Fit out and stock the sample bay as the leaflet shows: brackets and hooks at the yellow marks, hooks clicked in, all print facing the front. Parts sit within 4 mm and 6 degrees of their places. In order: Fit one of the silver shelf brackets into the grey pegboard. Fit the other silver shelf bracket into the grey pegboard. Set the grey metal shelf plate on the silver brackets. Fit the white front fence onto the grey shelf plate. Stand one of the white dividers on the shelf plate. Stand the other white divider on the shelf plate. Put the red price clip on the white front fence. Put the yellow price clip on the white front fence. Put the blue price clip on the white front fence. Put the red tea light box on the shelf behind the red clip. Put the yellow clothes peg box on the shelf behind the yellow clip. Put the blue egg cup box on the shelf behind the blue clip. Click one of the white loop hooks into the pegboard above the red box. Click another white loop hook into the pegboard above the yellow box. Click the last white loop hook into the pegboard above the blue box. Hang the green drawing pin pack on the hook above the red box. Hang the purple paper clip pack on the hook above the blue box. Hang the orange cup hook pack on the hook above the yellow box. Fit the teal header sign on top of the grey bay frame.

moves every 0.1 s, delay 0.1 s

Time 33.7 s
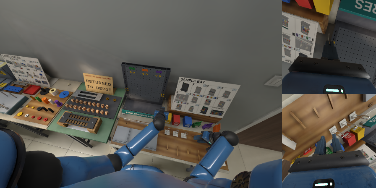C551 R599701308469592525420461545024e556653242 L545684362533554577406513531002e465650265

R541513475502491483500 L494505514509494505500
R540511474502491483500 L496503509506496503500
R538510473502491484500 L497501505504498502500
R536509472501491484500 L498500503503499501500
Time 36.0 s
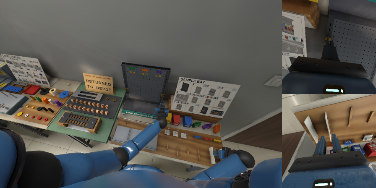C551 R630710286505597526402500522024e553653240 L544687374519544588402500521002e472647272

L500500501
hold
hold
hold
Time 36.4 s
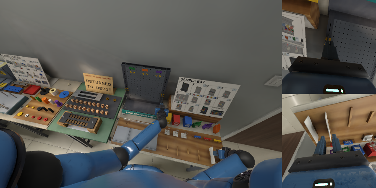C551 R630710286505597526402500522024e553653240 L544687374519544588402500521002e472647272

L500499501
hold
L500500502
L500503502
L500505502
L500505502
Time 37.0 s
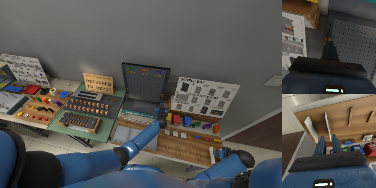C551 R630709286505596526402500522024e553653240 L544687375519544588402500521002e472647273

L500503502
hold
hold
L500500501
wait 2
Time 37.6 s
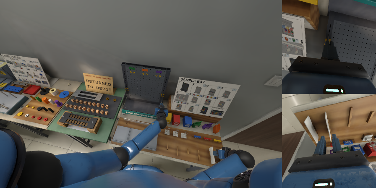C551 R630709286505597526402500522024e553653240 L544688375519544588402500521002e473647273

hold
L500500500
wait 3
L500500500500500500518
hold
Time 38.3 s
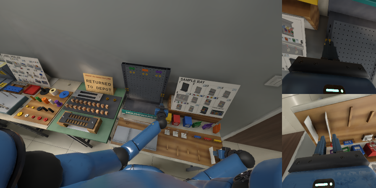C551 R630710286505597526402500522024e553653240 L544688374519544588402500521002e472647272

hold
hold
hold
hold
L498494490500500500506
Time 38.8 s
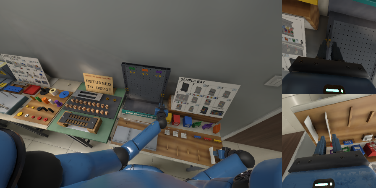C551 R630710286505597526402500522024e553653240 L544688374519544588402500521020e472647272

L495490479
L492490470499502502500
L489493466497504505500
L486502469495507508500
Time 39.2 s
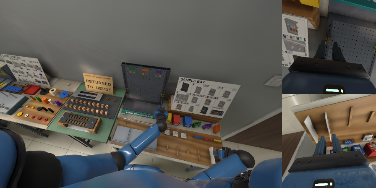C551 R630710285505597526402500522024e553653240 L542685366520545587403499522026e467650266

R498500501 L484512475494509511500
R487501507498500502500 L484517480494511512500
R474502514496500503500 L484518483494512511500
R462503518494500504500 L483518484493512511500
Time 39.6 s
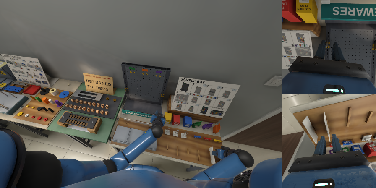C551 R628710287504597525402499522024e553653240 L535689355523555580407487536026e458652259

R453503519492500505500 L482517484493512511500
R450502517492500505500 L481516483494512511500
R449501515492500504500 L480516483493512511500
R448500515492500503500 L478515483493512510500
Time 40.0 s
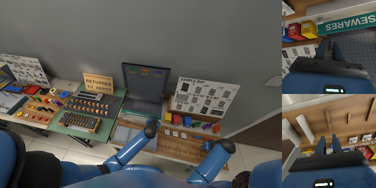C551 R609711295498599514403495522024e549653236 L527697347527567570419477554026e451653254

R448500514493499502500 L477514483493512510500
R448500514494499502500 L475513482492512510500
R448500514495500502500 L474512482492512510500
R448500513496500501500 L473511483492513510500
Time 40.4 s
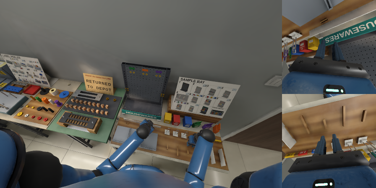C551 R586711302496600502403495522024e549653231 L517703340527578556435472570026e445653249

R448500513497499501500 L473509483492513510500
R447500512498499501500 L472508483492512510500
R447500511499499500500 L471507483493513510500
R448500511 L470506484493513510500
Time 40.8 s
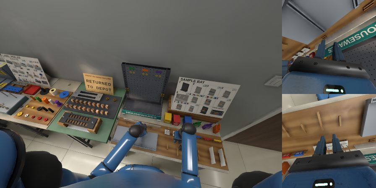C551 R567711307495600497402496522024e552653231 L506707333525587543451473583026e442653244

R448500512501500499500 L469505485493513510500
R447500512502500498500 L469505486494513509500
R447500512503500498500 L468504487494513509500
R447499511505501498500 L468503487493514510500
